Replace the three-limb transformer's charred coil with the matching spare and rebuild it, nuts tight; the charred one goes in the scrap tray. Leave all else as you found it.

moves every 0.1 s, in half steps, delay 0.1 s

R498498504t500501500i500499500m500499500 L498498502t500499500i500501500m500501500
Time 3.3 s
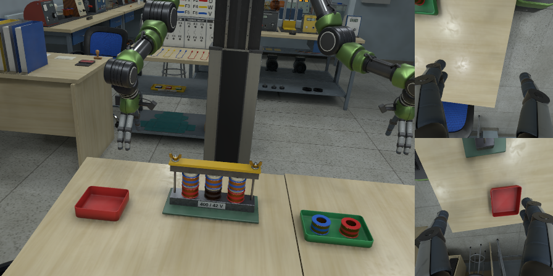C525 R446625525500600500487500401126t500425646i512574647m488574647e462539587 L669625540500600500513500599126t500575645i512426647m488426647e620552594

R504496500498488498500t500509500i500491500m500491500 L481494493498510502500t500491500i500509500m500509500
R512492493493472492500t500512500i500488500m500488500 L457490481498528506500t500488500i500512500m500512500
R525486486487448489500t500511500i500489500m500489500 L419482466497552510500t500489500i500511500m500511500
R535480483485428485500t500510499i500490499m500490499 L388476454497572514500t500489500i500511500m500511500
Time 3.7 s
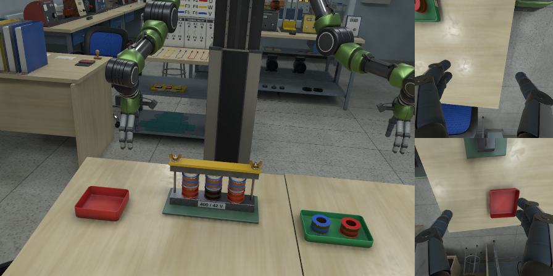C525 R447624523503600497499497400109t500436646i512562647m488562647e463540588 L663624537497600499525501597109t500564646i512438647m488438647e617553594

R541472485483414483500t500511500i500489500m500489500 L364470452497586516500t500489500i500511500m500511500
R543464489485408483500t500511500i500489500m500489500 L352464452497592518500t500489500i500511500m500511500
R546460493485404485500t500512500i500488500m500488500 L349460459497596516500t500489500i500511500m500511500
R546456495485404487500t500511500i500489500m500489500 L349456463497598514500t500489500i500511500m500511500
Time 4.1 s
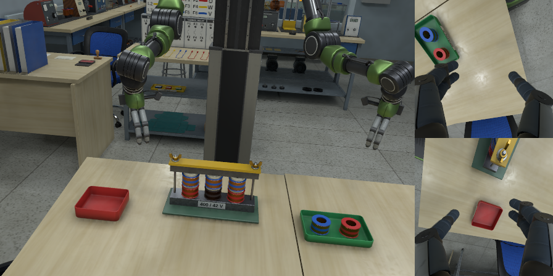C525 R454619520515599492546486412083t500449646i512549647m488549647e468547594 L641619529488599502568507573084t500551646i512450647m488450647e605558596

R546452499485402489500t500511500i500489500m500489500 L349452467497598512500t500489500i500511500m500511500
R544450501487404493500t500511500i500488500m500488500 L351450469495598512500t500489500i500511500m500511500
R544448503488402495500t500507500i500494500m500494500 L352448471495598510500t500489500i500511500m500511500
R544446503488402497500t500508499i500494499m500494499 L352446473493598509500t500496499i500504499m500504499
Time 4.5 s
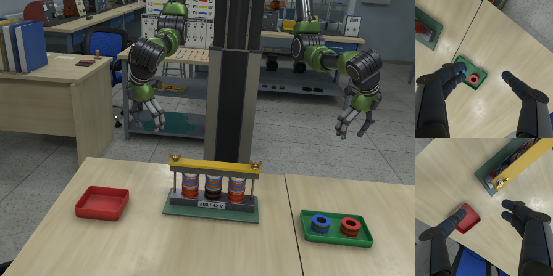C525 R462611520523597495584478450058t500462646i512537647m488537647e473552600 L616611523484598507596513526058t500538646i512463647m488463647e595561600

R545444507486402501500t500504500i500496500m500496500 L352446474492598507500t500486497i500511498m500511498
R545442509486402503500t500508499i500494499m500494499 L352444478490598505500t500496499i500503499m500503499
R545440511486402505500t500518496i500486498m500486498 L352444480490598503500t500487498i500510499m500510499
R545440511486402507500t500506499i500496500m500496500 L355442484488598503500t500504501i500498501m500498501
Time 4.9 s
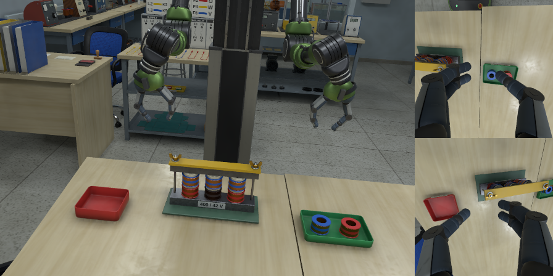C525 R470602520523597501597477503041t500472645i512530646m488530646e477557606 L592602519487598511594516471041t500529644i512470646m488470646e587563602

R547442513487402511500t500495501i500502501m500502501 L355440486486596501500
R547442515487404513500 L355440488486596499500i500496501m500496501
R547442517487404517500 L355440492484596497500
R547440517487404521500 L355440496484596495500
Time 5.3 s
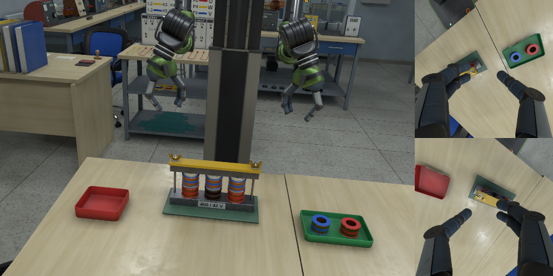C525 R477593522515599505582485555046t500468645i512531647m488531647e480561612 L569593516494599509565511425047t500533645i512468647m488468647e579563604

R543444515487412521500 L368442499482588495500
R537450513487424521500 L384448502484574495500
R525462510489446515500 L418462504488554497500
L452478503
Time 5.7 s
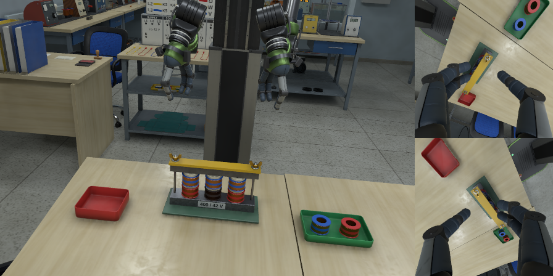C525 R483585524501600502551498586047t500467645i512531647m488531647e483563617 L549585516500600502527502404048t500533645i512468647m488468647e574563606

hold
hold
hold
hold
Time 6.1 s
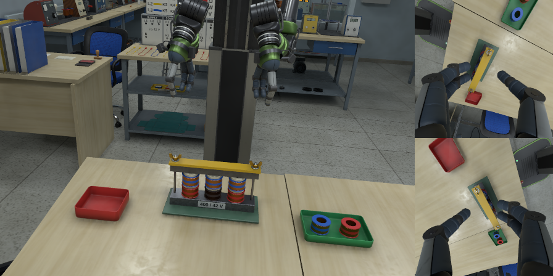C525 R484584524500600500546500589047t500467645i512531647m488531647e483563618 L547584516500600501521501402048t500533645i512468647m488468647e573563606

hold
hold
R500498506 L502498504
L502498506
hold
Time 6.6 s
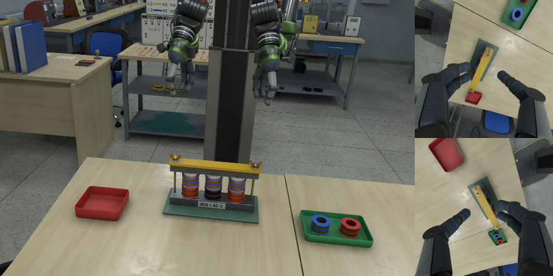C525 R484583525500600500547500589047t500467645i512531647m488531647e483563618 L547583516500600501521501402048t500533645i512468647m488468647e573563606

R502498504
hold
L500498502
hold
B501499501
B508494505
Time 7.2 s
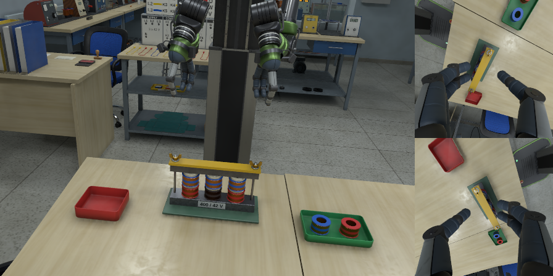C525 R484583525500600500547500589047t500467645i512531647m488531647e483564618 L547583516500600501521501402048t500533645i512468647m488468647e573563606

B518487511
B523483515
B518486512
R492502496
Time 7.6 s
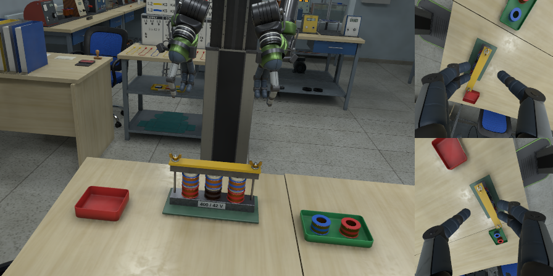C525 R483583517500600500544500590047t500467645i512531647m488531647e478563609 L546583510499600501525501403048t500533645i512468647m488468647e569563600

hold
hold
hold
hold
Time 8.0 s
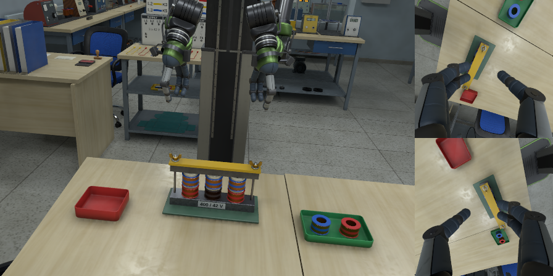C525 R482583516500600500543500590047t500467645i512531647m488531647e478564610 L545583510500600501525501403048t500533645i512468647m488468647e569563601

hold
hold
hold
hold
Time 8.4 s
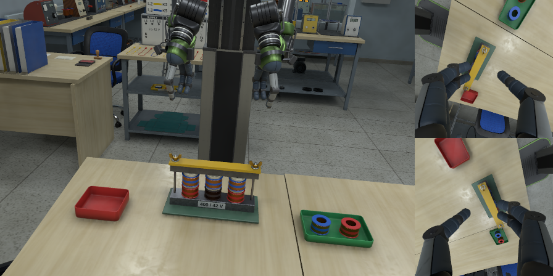C525 R482584515500600501543499590047t500467645i512531647m488531647e478563609 L546584509500600501525501403048t500533645i512468647m488468647e569563600

L502494510498500500500
hold
hold
hold
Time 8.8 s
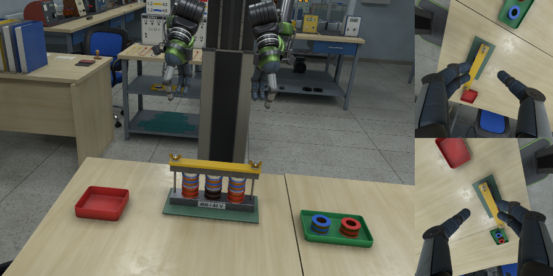C525 R482583516500600500543500590047t500467645i512531647m488531647e478564610 L545583510500600500525501403048t500533645i512468647m488468647e569563600

hold
R498504500 L498504500
R500514502e500516498 L500514502e500514498
R500528506e500532498 L500528506e500530498
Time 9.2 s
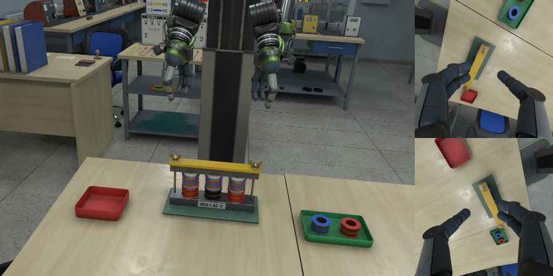C525 R482584516500600501543499590047t500467645i512531647m488531647e478564610 L545584509500600501525501403048t500533645i512468647m488468647e569564600

R502544506e500546498 L502544506e500546498
R500558504e500552500 L502558504e500552500
R500562500e500554500 L500564502e500554500
R500564500e500554500 L500564500e500554500
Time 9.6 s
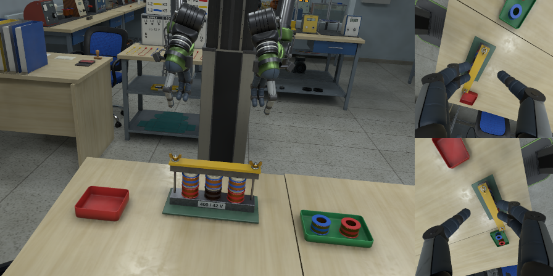C525 R482591516500600500543500590047t500467645i512531647m488531647e478572610 L546591510500600500525500403048t500533645i512468647m488468647e569572601

R500556502e500554498 L500556500e500554498
R500554504e500554498 L500552502e500554496
R500552504e500554496 L500552504e500554496
R500552502e500554496 L500552504e500554498
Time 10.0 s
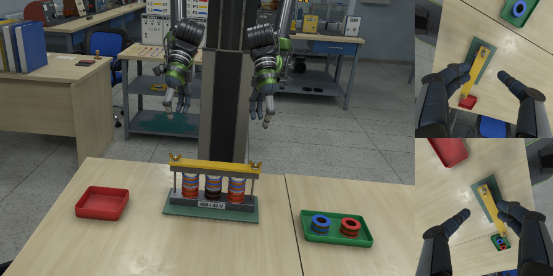C525 R482600516500600500543500590047t500467645i512531647m488531647e478579610 L545600509500600501525501403048t500533645i512468647m488468647e569578601

R500552502e500554496 L500554502e500554498
R500554502e500554496 L500554502e500554498
R500552502e500554496 L500552502e500554496
R500554502e500554498 L500554502e500554496
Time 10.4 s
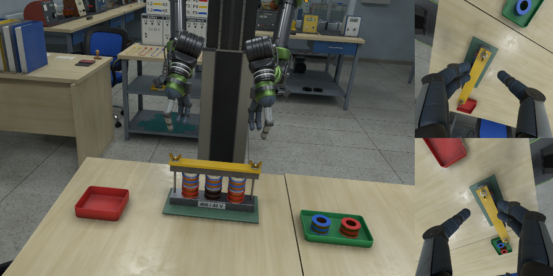C525 R482610516500600500543500590047t500467645i512531647m488531647e478590610 L545610510500600500525500403048t500533645i512468647m488468647e569590601

R500554502e500554498 L500554502e500554498
R500552502e500554496 L500552502e500554496
R500544502e502554494 L500544502e498552494
R500530502e502542492 L500530502e498542492
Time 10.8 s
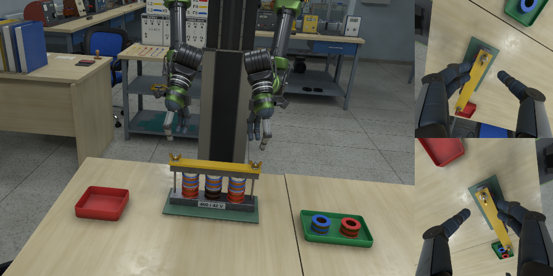C525 R482619516500600500543500590047t500467645i512531647m488531647e478599610 L545619510500600500525501403048t500533645i512468647m488468647e569599601

hold
hold
hold
hold
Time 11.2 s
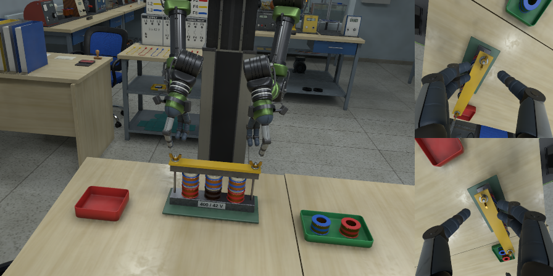C525 R482622516500600500543500590047t500467645i512531647m488531647e478602609 L545622509500600500525500403048t500533645i512468647m488468647e569602600

R512516510 L493514526
R522532513 L486528549
R531550517 L480544569
R529556517 L478552571498502500500
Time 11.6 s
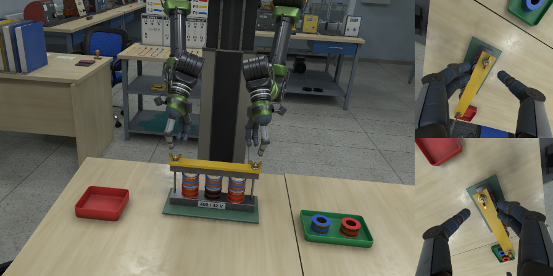C525 R484625517500600501543499590047t500467645i512531647m488531647e479603612 L544624514500600500525501403048t500533645i512468647m488468647e569604606

R520556513 L484558557
R512550510 L487556534
R512532510 L488540510
R517518515 L484522495
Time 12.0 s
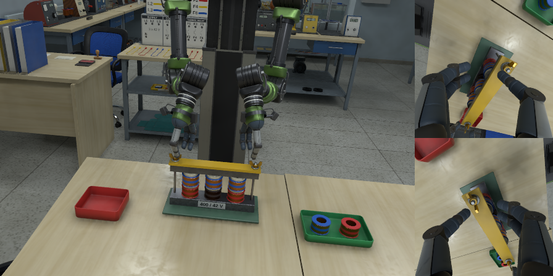C525 R487633519500600500543500590047t500467645i512531647m488531647e479604615 L541633522500600500524500403048t500533645i512468647m488468647e571607613

R519506521 L481508485
R517500525 L483500479
R511498532 L487500472500500500500
R505498536 L495500466
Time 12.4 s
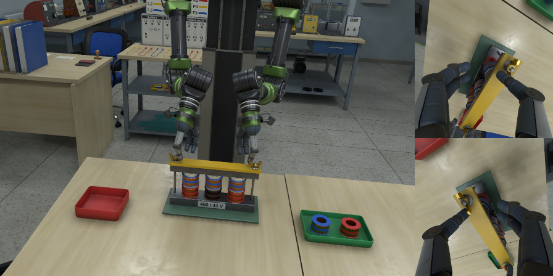C525 R490635522500600500543500590050t500464646i512531647m488531647e479605618 L539635520500600500524500403046t500531645i512468647m488468647e570606611

R491500542t500503500 L509498460t500503501
R475500543t500504500 L527498461
R453498528 L549498476t500504501
R438498504t500504499 L564498502
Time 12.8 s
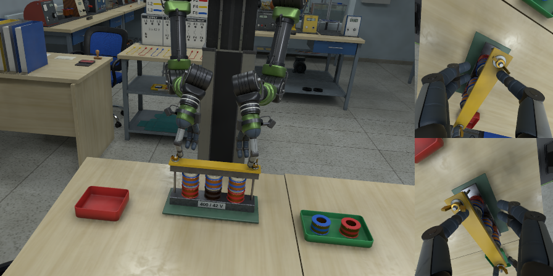C525 R489635528500600500543500590049t500466646i512531647m488531647e478607624 L540635513500600500524500403047t500532645i512468647m488468647e569604606

R441498472 L557498534
R458500447 L538498559
R494498438 L500500566
R528498445t500496501 L468500557t500498500
